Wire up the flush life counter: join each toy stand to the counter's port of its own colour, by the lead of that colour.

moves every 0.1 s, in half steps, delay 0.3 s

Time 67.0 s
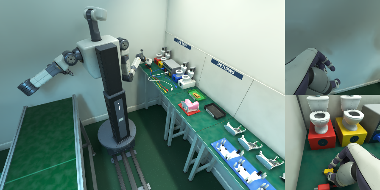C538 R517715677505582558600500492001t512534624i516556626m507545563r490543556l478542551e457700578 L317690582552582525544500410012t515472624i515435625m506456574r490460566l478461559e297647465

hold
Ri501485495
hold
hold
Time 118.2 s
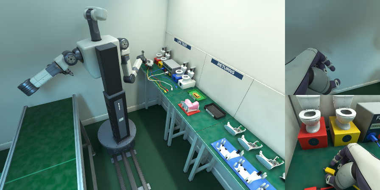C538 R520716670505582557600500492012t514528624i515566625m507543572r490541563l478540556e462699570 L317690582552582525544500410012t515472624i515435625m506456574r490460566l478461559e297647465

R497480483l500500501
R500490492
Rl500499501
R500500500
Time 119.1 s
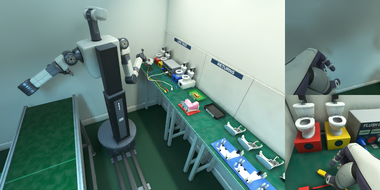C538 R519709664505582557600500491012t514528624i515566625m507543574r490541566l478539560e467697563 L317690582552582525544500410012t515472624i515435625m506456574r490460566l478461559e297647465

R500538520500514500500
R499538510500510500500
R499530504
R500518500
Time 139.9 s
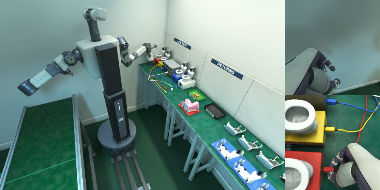C538 R532710687535576555504557418000t512537623i516558625m507545563r490543556l478542551e453683631 L316690582552582525544500410012t515472624i515435625m506456574r490460566l478461559e297647465

R518500510497510506500
R518498510499508504500
R518500510
Rt508528486
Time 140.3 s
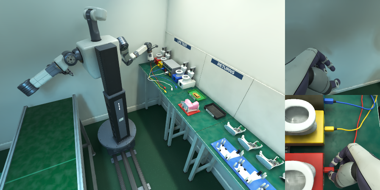C538 R533710687536578551496556417000t511538622i516558626m507545563r490543556l478542551e455680634 L316690582552582525544500410012t515472624i515435625m506456574r490460566l478461559e297647465

hold
hold
hold
R504502501504492493500
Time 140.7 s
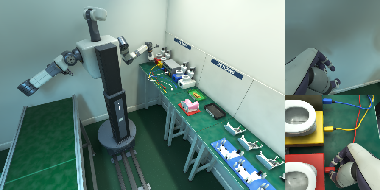C538 R534710688535579550493555417000t508540621i516559626m507545563r490543556l478542551e456678636 L316690582552582525544500410012t515472624i515435625m506456574r490460566l478461559e297647465

R497504497506484489500
R493504496506480486500
R492502494504482487500e486528466
R492502497t511529486
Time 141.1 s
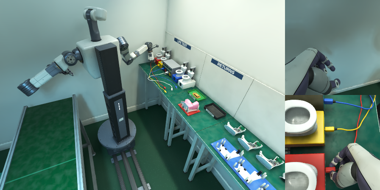C538 R534710688536578552496557418000t508540621i516559626m507545563r490543556l478542551e456679636 L316690582552582525544500410012t515472624i515435625m506456574r490460566l478461559e297647465

hold
hold
hold
R500500500500500500500
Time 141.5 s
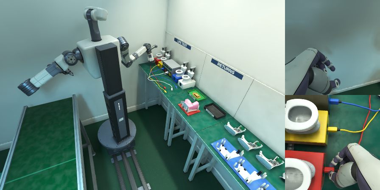C538 R533711687536574557508558419000t511538622i517558626m507545563r490543556l478542551e453684630 L317690582552582525544500410012t515472624i515435625m506456574r490460566l478461559e297647465

hold
hold
R497500500
R500500500
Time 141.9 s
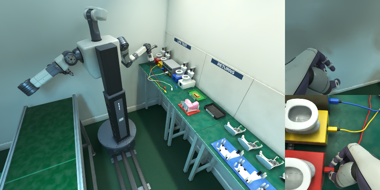C538 R533711687536574557508558419000t511538622i517558626m507545563r490543556l478542551e453684630 L317690582552582525544500410012t515472624i515435625m506456574r490460566l478461559e297647465

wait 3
Rt506522491i504475489
R497500500t502507498i501492498
R494500500t500499500i500501500
Rt501497500i500503500
Rt500495500i499505499m500500501
Rt503492501i499507499m500500502r500498503l500499501
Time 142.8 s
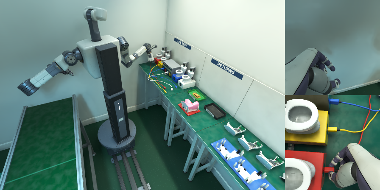C538 R533710687536574557508559419000t510537622i516559626m507545563r490543556l478542551e453684630 L317690582552582525544500410012t515472624i515435625m506456574r490460566l478461559e297647465

Rt503494501m500499507r500498506l501498505
Rt503496501i499502500m500499505r500499504l500499504
Rt502499501r500500503l501499506
Rm499500502r500500502
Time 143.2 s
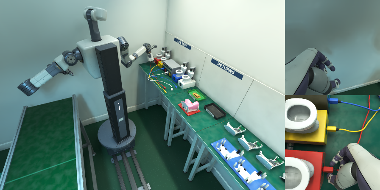C538 R532711687536574557508558419010t512530623i516565625m507545564r490541558l478541551e453684630 L317690582552582525544500410012t515472624i515435625m506456574r490460566l478461559e297647465

R496496496l501499504
R485484484m500500502r500500502l500500502
R471464470500498497500m500500502r500500502
R451434453503494483500m500500502r500500502
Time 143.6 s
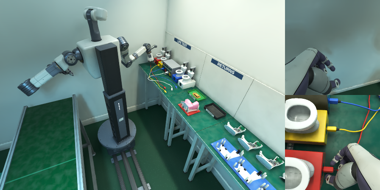C538 R533710687536574557508559419012t514528624i515566625m506543569r490541562l479539558e453684630 L317690582552582525544500410012t515472624i515435625m506456574r490460566l478461559e297647465

R438410440507490468500m500500502r500500502
R434392442512486455500m500500502e440542419
R442384450512484449500m500500502e457538416
R455374463512484444500e478532423
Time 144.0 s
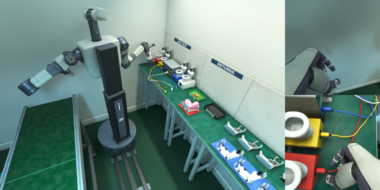C538 R526702681539571559514559420012t515528624i515566625m506543572r490541565l478539559e447686626 L317690582552582525544500410012t515472624i515435625m506456574r490460566l478461559e297647465

R472376474513484442500e496524439
R486388486512486449500e513518456
R497410494510488459500e523514472
R504432501509490469500
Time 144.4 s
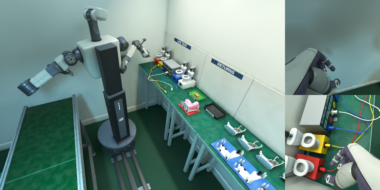C538 R516678672553550568541556428012t515528624i515566625m506543574r490541566l478539559e438693612 L317690582552582525544500410012t515472624i515435625m506456574r490460566l478461559e297647465

R508454503506492477500
R506474503
hold
hold
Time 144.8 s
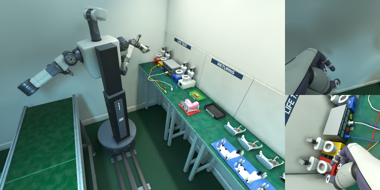C538 R516661671558531576560547435012t515528624i515566625m506543574r490541566l478539559e441696605 L317690582552582525544500410012t515472624i515435625m506456574r490460566l478461559e297647465

hold
hold
B499500496
B497501490
B494502483
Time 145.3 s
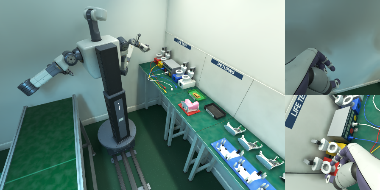C538 R516659671558528576562545436012t515528624i515566625m506543574r490541566l478539559e443696605 L317690582552582525544500410012t515472624i515435625m506456574r490460566l478461559e297647465

B492502476
R501498499 B489502469
B487503463
B484503457
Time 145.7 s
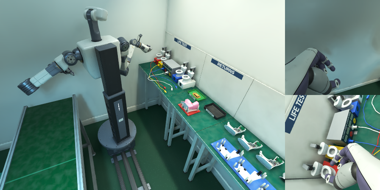C538 R521659666561528574560545434012t515528624i515566625m506543574r490541566l478539559e445696603 L319690584553582523541500409012t515472624i515435625m506456574r490460566l478461559e296647467

B481503451
B478503445
B476502440
B473501434
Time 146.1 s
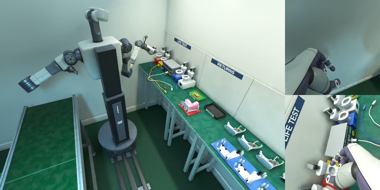C538 R538658648569528567552545428012t515528624i515566625m506543574r490541566l478539559e454696595 L328690589555582517531500405012t515472624i515435625m506456574r490460566l478461559e292647475

B470500429
B468499426
B465497423
B463494420
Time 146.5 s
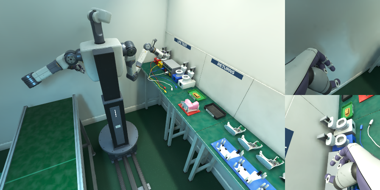C538 R562658615580528554538545420012t515528624i515566625m506543574r490541566l478539559e470696579 L345690595557582507513499401012t515472624i515435625m506456574r490460566l478461559e289647488

B461492417
B461489415
B460486412
B461484412
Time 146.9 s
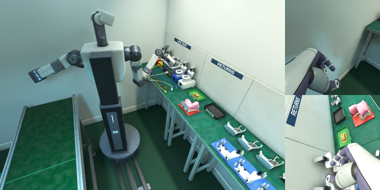C538 R587658567590528534519545413012t515528624i515566625m506543574r490541566l478539559e488696553 L370690597557582494490499400012t515472624i515435625m506456574r490460566l478461559e291647505

B461481411
B462478411
B464476411
B467475414
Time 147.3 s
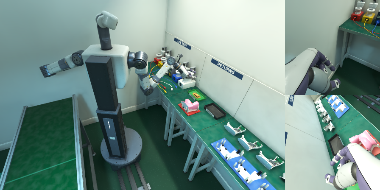C538 R605658509595528511497546411012t515528624i515566625m506543574r490541566l478539559e505696521 L403690592554582480466499406012t515472624i515435625m506456574r490460566l478461559e303647523

B469474415
B472473417
B476472420
B479473424
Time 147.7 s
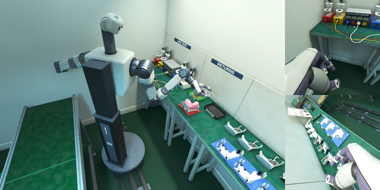C538 R612659449595528487474546415012t515528624i515566625m506543574r490541566l478539559e518696485 L438690580547582467443499418012t515472624i515435625m506456574r490460566l478461559e323647539

B481474428
B484476431
B487477435
B490479441
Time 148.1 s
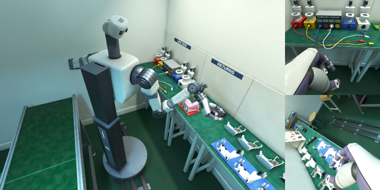C538 R609659396589528465456545423012t515528624i515566625m506543574r490541566l478539559e525696452 L469690564538582457426499433012t515472624i515435625m506456574r490460566l478461559e348647550

B492480447
B493483451
B495486458
B497488464
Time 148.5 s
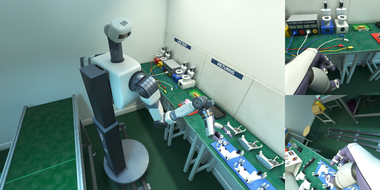C538 R600659358582528449442546432012t515528624i515566625m506543574r490541566l478539559e527696427 L492690548530582451415500448012t515472624i515435625m506456574r490460566l478461559e371647556

B497490471
B498492478
B499494485
B499497491
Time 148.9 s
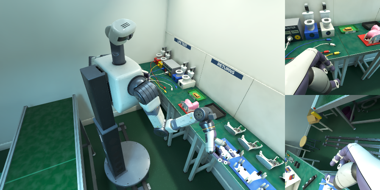C538 R590658335575528440435546440012t515528624i515566625m506543574r490541566l478539559e527696412 L507690537524582448409500458012t515472624i515435625m506456574r490460566l478461559e389647559

hold
hold
hold
hold
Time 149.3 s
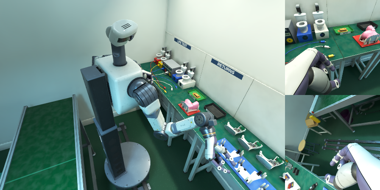C538 R587659327572528437432546442012t515528624i515566625m506543574r490541566l478539559e526696405 L511690532522582447408500462012t515472624i515435625m506456574r490460566l478461559e396647560

hold
L515504516
L532510536
L558518564
